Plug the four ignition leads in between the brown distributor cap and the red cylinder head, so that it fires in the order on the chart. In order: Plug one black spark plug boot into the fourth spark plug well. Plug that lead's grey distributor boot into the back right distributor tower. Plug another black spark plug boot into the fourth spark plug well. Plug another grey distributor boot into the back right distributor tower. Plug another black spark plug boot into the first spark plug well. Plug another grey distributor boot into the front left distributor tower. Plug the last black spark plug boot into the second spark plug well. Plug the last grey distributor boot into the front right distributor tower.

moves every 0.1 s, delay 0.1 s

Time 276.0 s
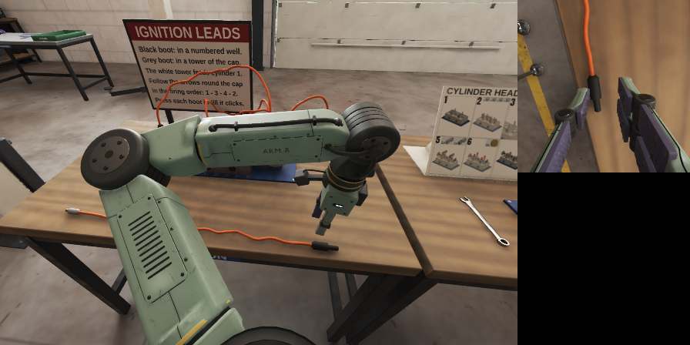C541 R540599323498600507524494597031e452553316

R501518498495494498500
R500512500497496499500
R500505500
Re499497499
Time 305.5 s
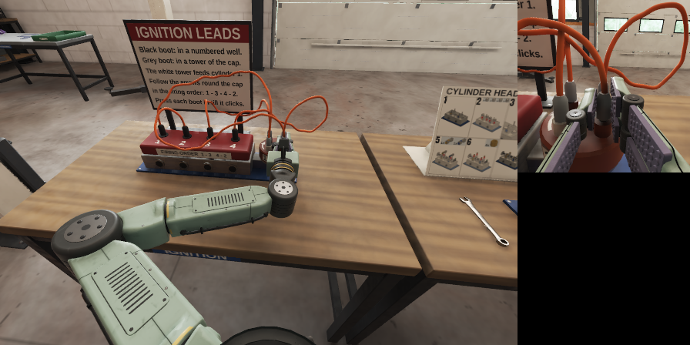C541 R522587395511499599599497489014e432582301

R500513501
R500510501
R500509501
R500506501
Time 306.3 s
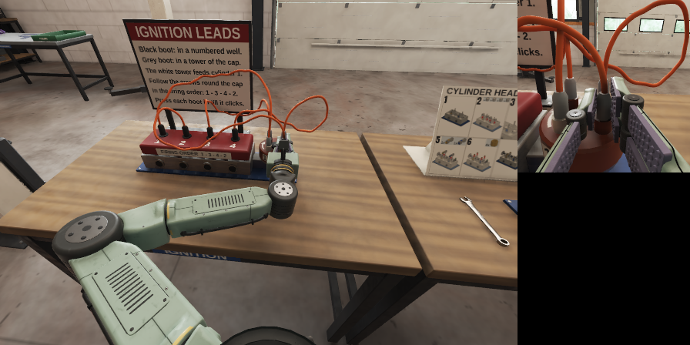C541 R522588394511500599599497489014e432582300

hold
R500498500
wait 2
R500500500
hold
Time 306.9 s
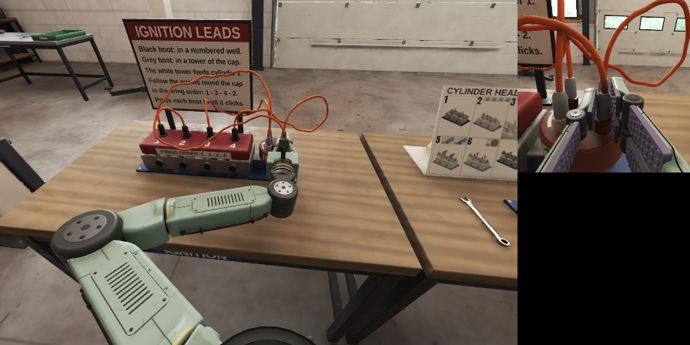C541 R522588394511500599599497489014e432582300

hold
hold
R500500500500500500525
R500499500
hold
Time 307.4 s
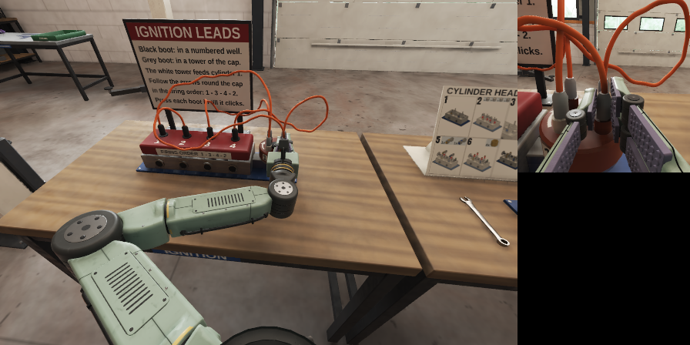C541 R522587394511500599599497489019e432582300

hold
R500500500
hold
hold
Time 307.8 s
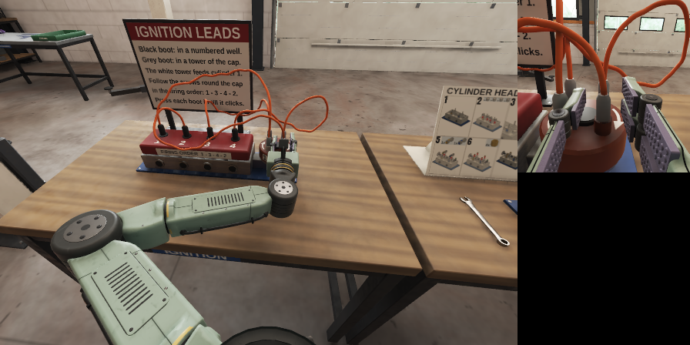C541 R522587394511500599599497489040e432581300

hold
R500500497
R499500488
R498500479498499500500
R497500476495497501500
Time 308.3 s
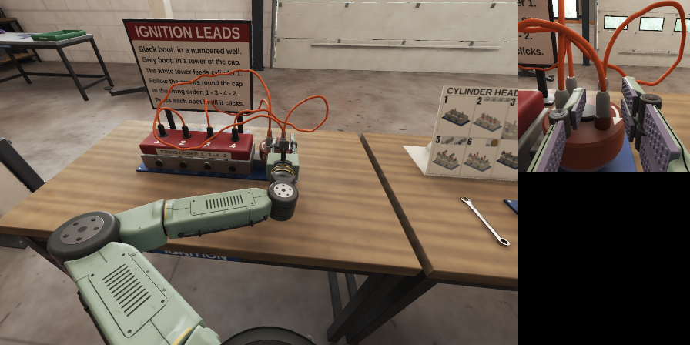C541 R522587390510501599599497490040e430581298

R499500480491496501500
R502499489486494502500
R504496496483494502500
R504494493482494502500
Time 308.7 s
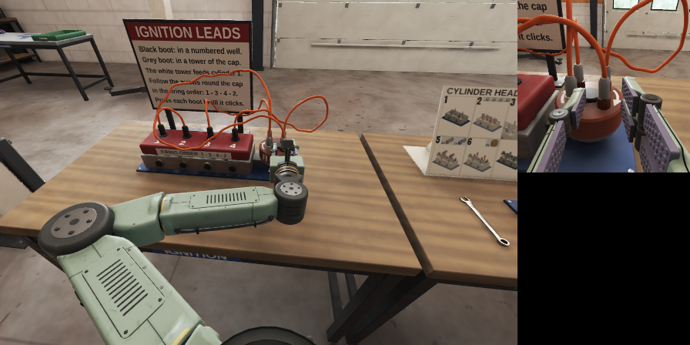C541 R522587384503519598600498498040e433573302

R502493486481495502500
R501492481481497502500
R500490480481499502500
R499490480481501501500
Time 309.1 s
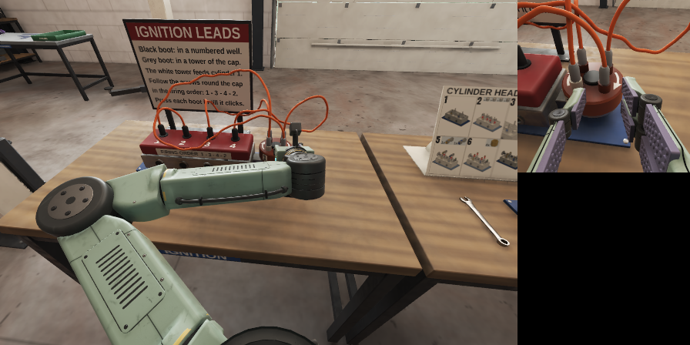C541 R523583377497545589600501502040e436563304

R497491481481502501500
R494493484481503500500
R494494487482505500500
R494495489484506499500
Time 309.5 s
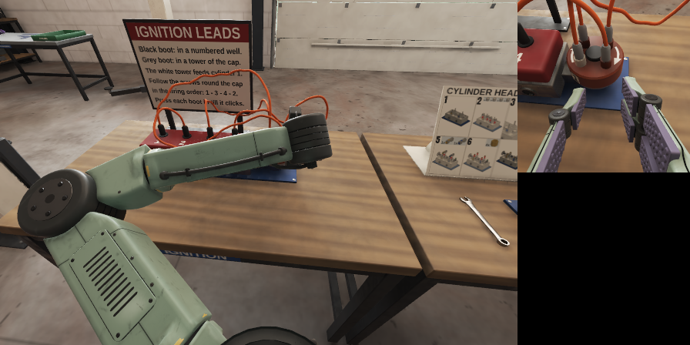C541 R521580369501568574600502497040e435559301

R495496491487505499500
R496497492490504500500
R498497493494503500500
R499498495
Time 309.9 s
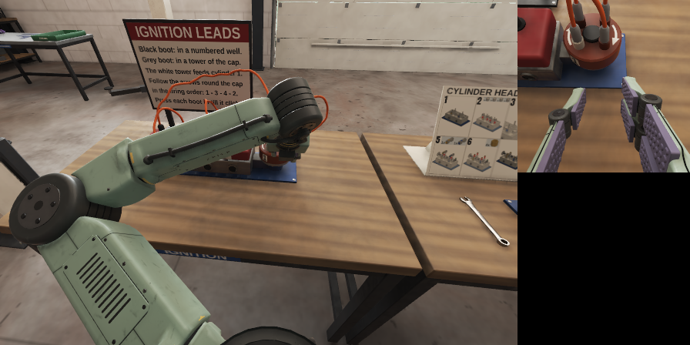C541 R519578365506578562599500490040e434559300

hold
R499500500500500500500
hold
hold
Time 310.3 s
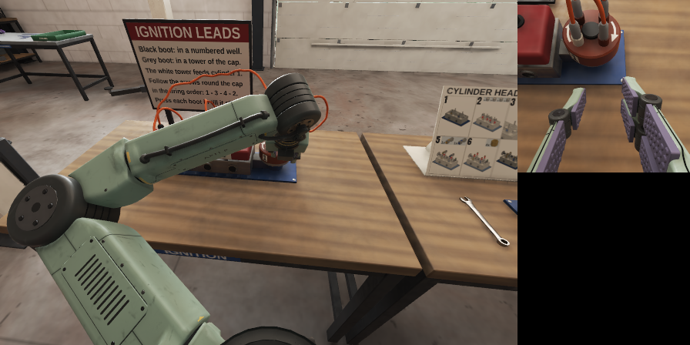C541 R519578365507578562599500489040e434559300

hold
hold
hold
hold
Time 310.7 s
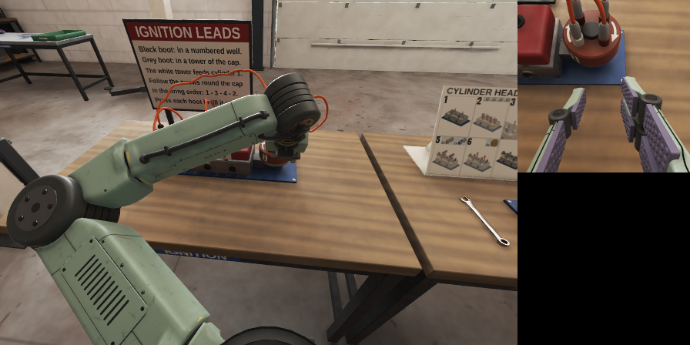C541 R519578365507578562599500489040e434559300

hold
hold
hold
hold
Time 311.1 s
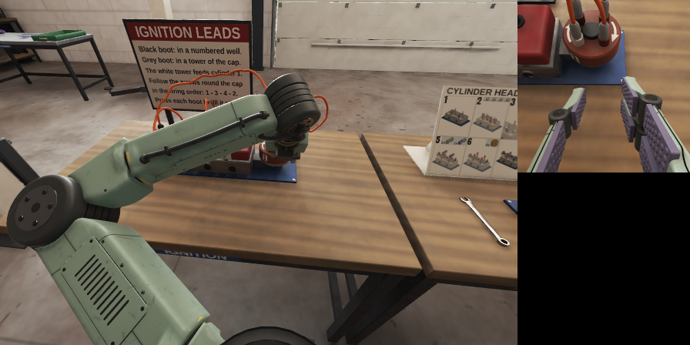C541 R519578365507578562599500489040e434559300

done
